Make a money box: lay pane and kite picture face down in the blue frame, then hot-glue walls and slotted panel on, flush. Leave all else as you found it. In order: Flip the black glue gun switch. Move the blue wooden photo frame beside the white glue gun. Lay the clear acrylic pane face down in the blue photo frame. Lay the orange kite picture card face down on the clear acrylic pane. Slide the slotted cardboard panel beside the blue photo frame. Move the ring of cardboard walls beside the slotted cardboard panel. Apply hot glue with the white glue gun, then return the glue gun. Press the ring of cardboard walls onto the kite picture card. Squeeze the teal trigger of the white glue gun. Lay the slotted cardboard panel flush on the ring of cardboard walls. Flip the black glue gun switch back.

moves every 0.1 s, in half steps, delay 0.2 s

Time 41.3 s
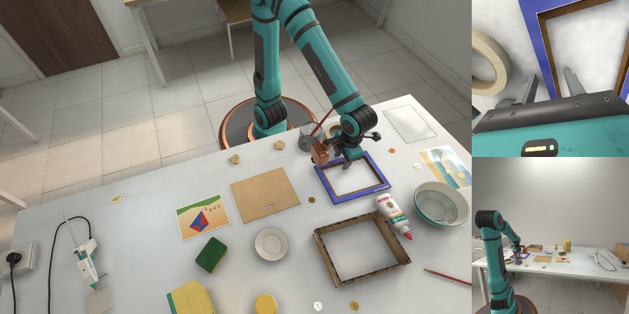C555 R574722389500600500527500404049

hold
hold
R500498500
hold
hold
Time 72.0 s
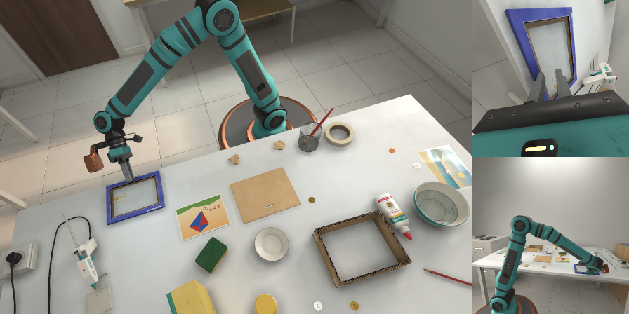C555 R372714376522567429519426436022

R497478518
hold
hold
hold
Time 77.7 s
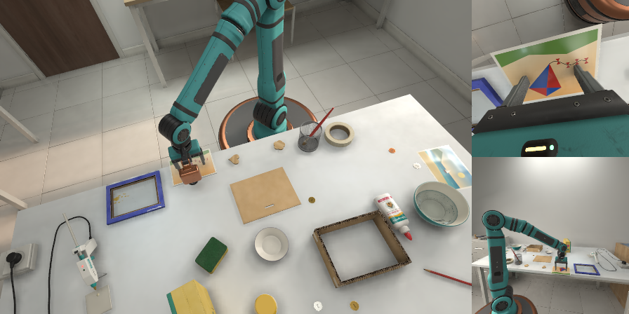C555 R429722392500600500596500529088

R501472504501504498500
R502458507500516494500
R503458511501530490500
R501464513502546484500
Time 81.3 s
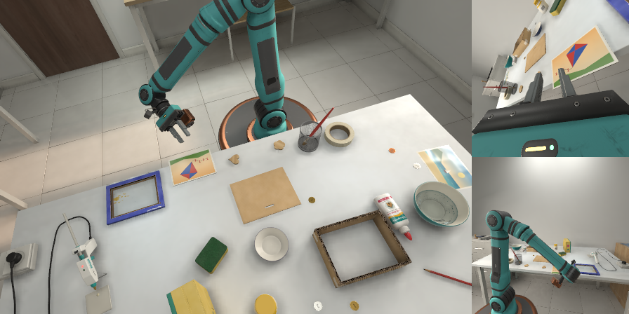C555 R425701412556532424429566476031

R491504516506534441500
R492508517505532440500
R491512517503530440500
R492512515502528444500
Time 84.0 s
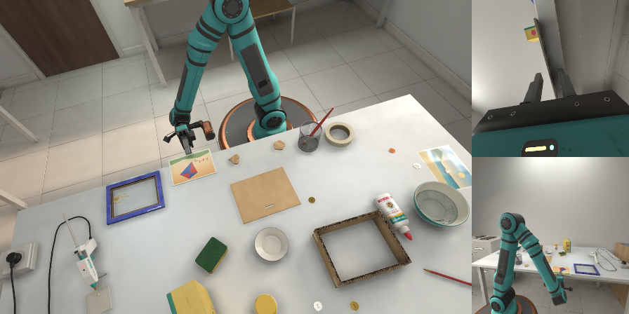C555 R425723405529500404500600500031

hold
hold
hold
hold
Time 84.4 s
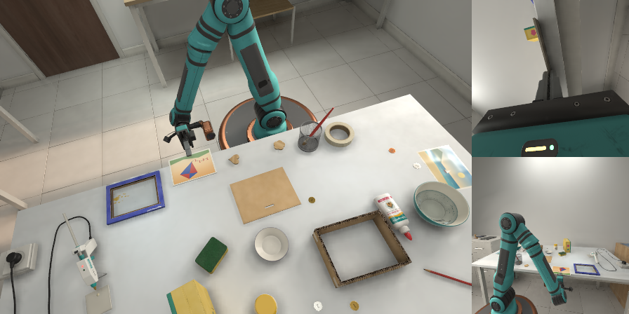C555 R425723405529500404500600500002

R499476502
R499450502498500504500
R494414498497500514500
R486392497501498525500
R479382487491498539500
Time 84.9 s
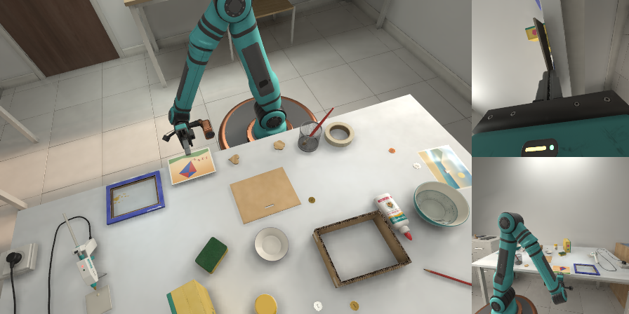C555 R425717405529500404499600500002

R472388484489496551500
R465410480486496561500
R462434477486496567500
R460454476484494568500
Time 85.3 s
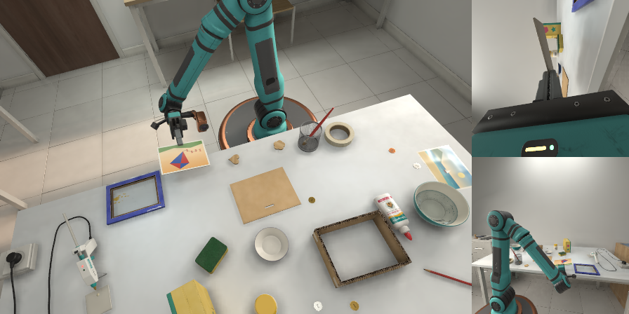C555 R421696402531504405472596495002

R462464478485494568500
R460472477485492568500
R462476477484492568500
R460480478485492568500
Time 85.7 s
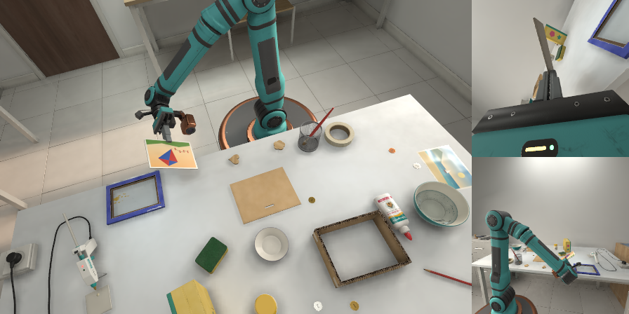C555 R413688397532509406433573484002

R460484477485492566500
R460486479484490566500
R462488479485490568500
R463490478484488568500
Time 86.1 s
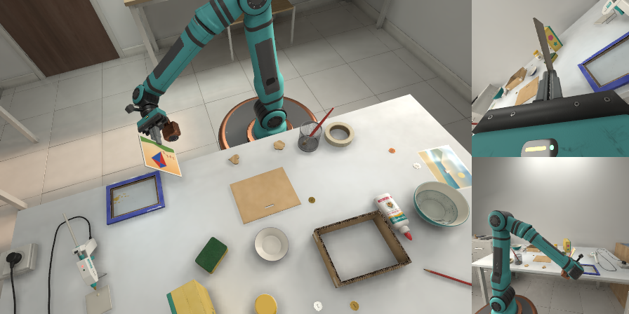C555 R405685392533514407410534474002

R461492477484488568500
R460496476484488566500
R462498477484488567500
R461498478484486567500
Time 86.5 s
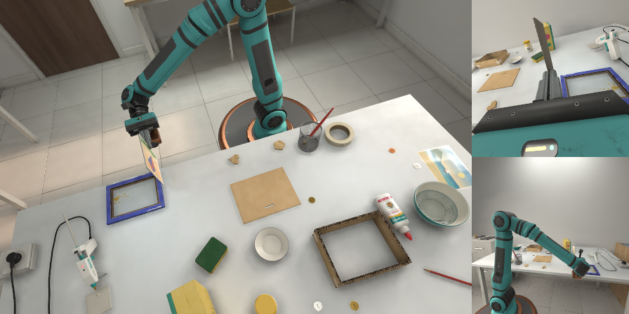C555 R397683388533520408407489465002

R462500477484486567500
R460504477485484566500
R460506477484484566500
R462510478484484567500
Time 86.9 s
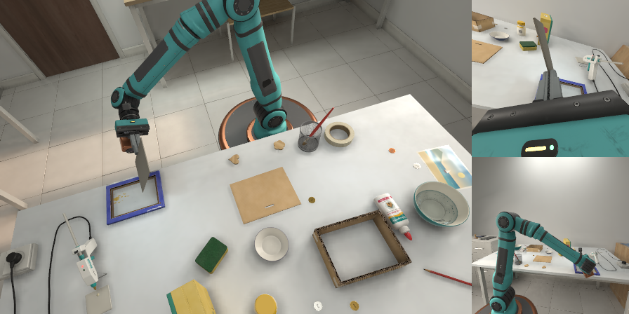C555 R390684383532524408422451460002

R462512478485484567500
R461520478485482566500
R461530478484482564500
R462552480485484560500
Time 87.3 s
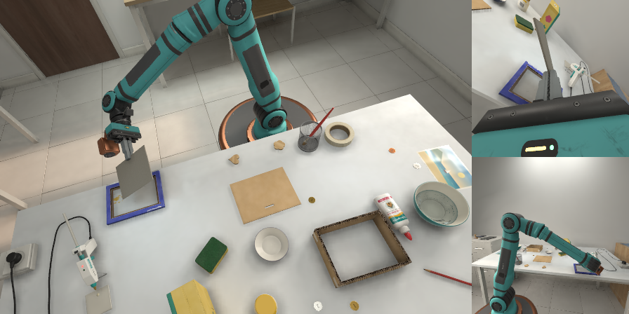C555 R382686378530530409461417460002

R468568482488486554500
R476576487491488541500
R485568492493490529500
R492542495497496516500
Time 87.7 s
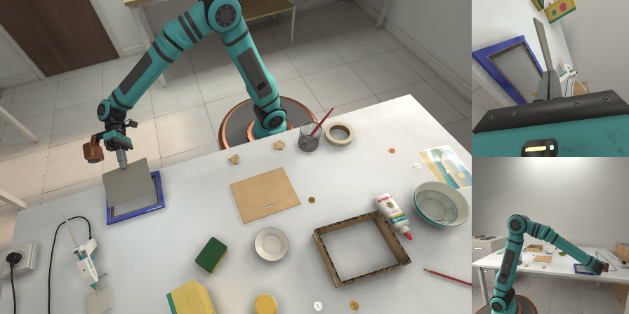C555 R374697374528533410500406465002

R498516500
hold
hold
hold
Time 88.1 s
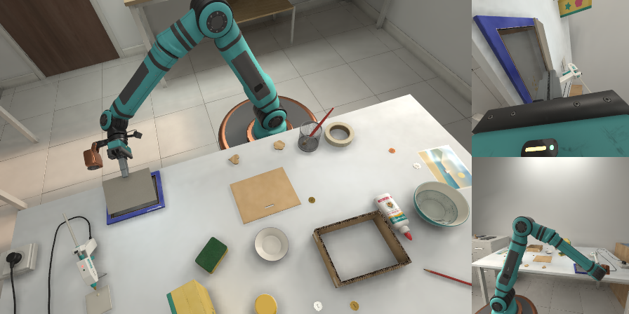C555 R373705373527534410510406467002

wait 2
R502510499
R504522495
R504528493
R504522495
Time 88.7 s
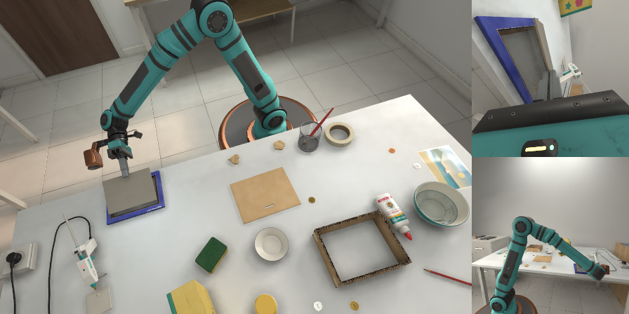C555 R373706373527534410510406467002

R502512499
R502504501500498500520
hold
hold
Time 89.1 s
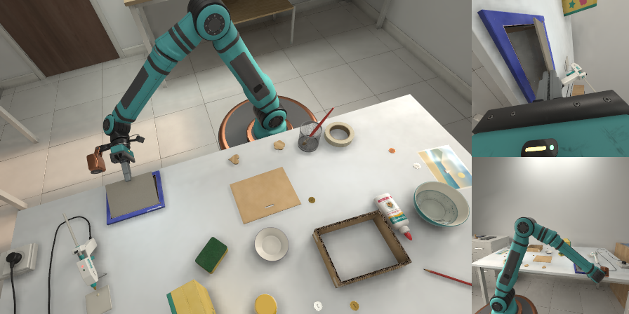C555 R373711371527534410510406467003

hold
hold
R501500502506500502500
R501502502513500504500
R501504502520500508500
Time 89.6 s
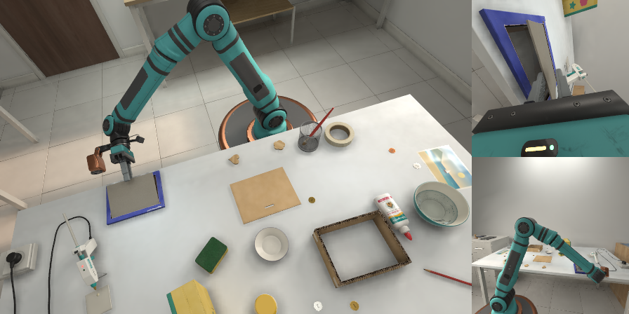C555 R373711371528535411510406466022

R501506504524500509500
R501506504529502509500
R501506504529502509500
R501504502529500509500
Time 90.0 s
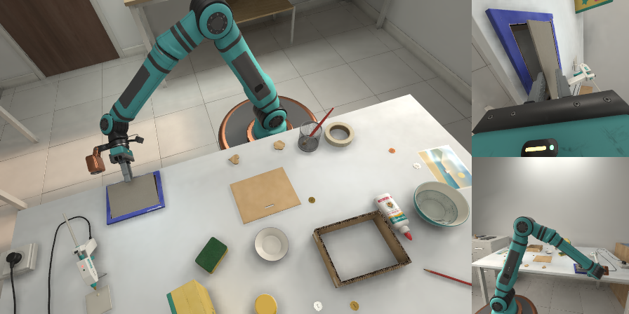C555 R373713372526550417514413452022

R499506504526500510500
R498506508521500506500
R498502512513500504500
R498500514
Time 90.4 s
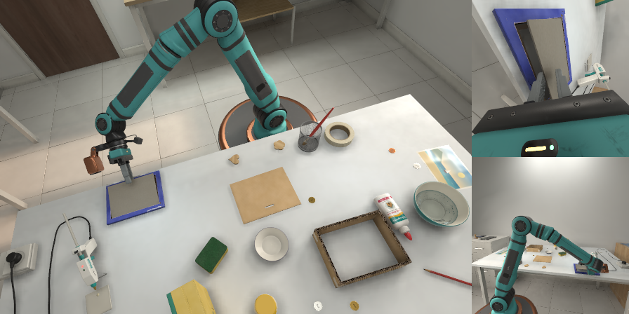C555 R373714372522563426518423439022

R497496516
R497494518
R496488522
R494476525
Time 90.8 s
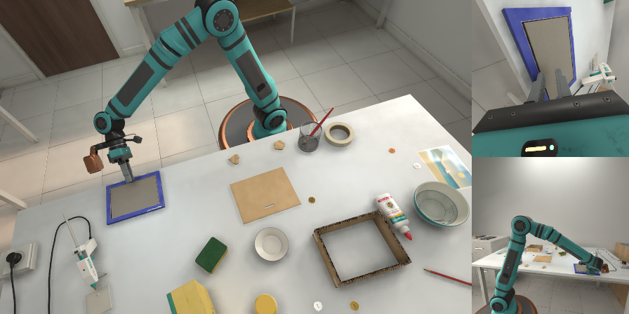C555 R372715375522567429519425436022

R494468525
R497474518
hold
hold
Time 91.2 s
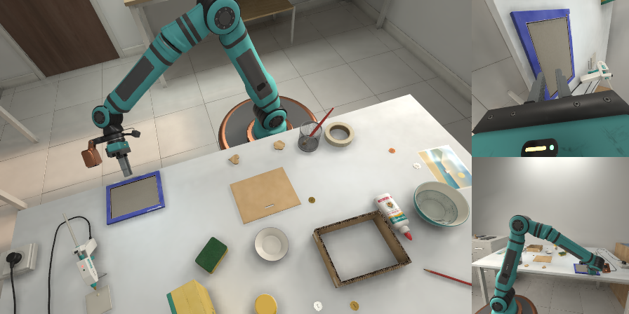C555 R371710379522566428519425436022

hold
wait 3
R530492498505490504500
R562488494508480507504
R600482488513468512500
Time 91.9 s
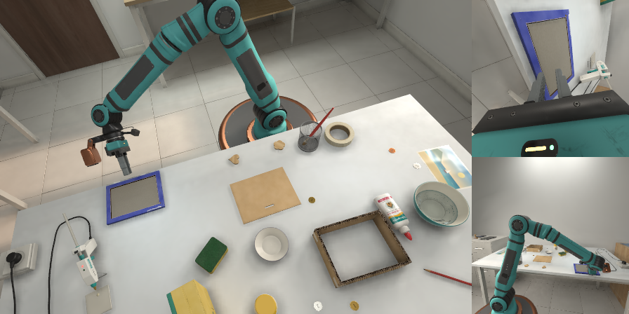C555 R372710379523567430521426436022

R621480486516460515510
R635480482517454516500
R640484482518452517513
R639488483518452517500
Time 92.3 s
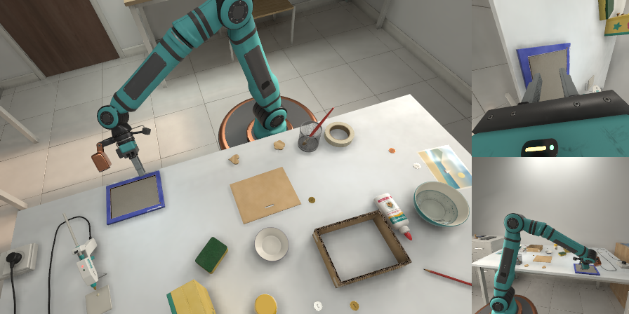C555 R393707376532576443542435437036

R639490483518452519514
R640494483516452521500
R640492482513452520513
R638494483513454520500
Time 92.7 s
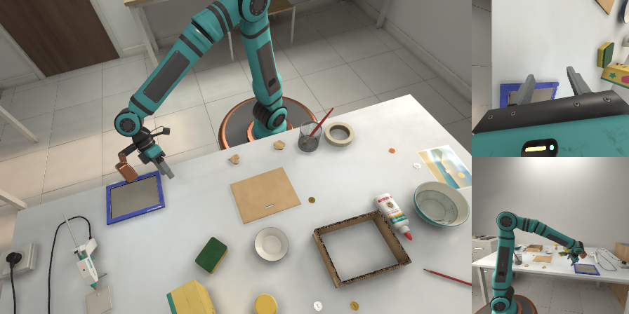C555 R420706372536586463568449448063

R636496482513454520511
R635498481512454523500
R636498480511452524503
R635498479508452523500
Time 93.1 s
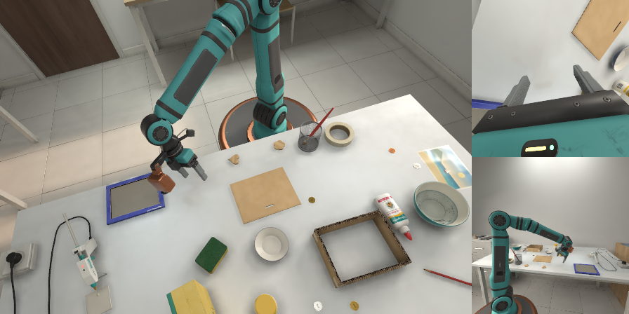C555 R445706369531593482588464468087

R635500479506452523500
R634504478505454524500
R634504477503454526500
R631508477503454524500
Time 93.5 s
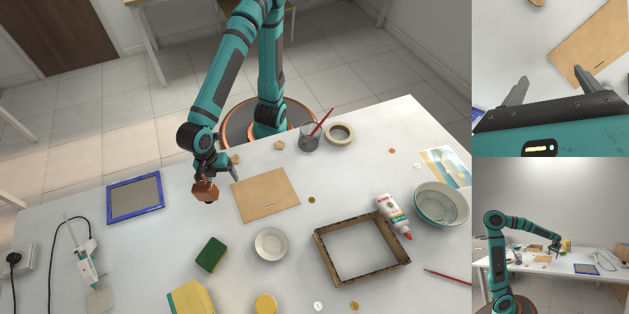C555 R471706364519598495598481496090

R625512477501456522500
R607514478500464518500
R583510483499472514500
R548506489500484508500
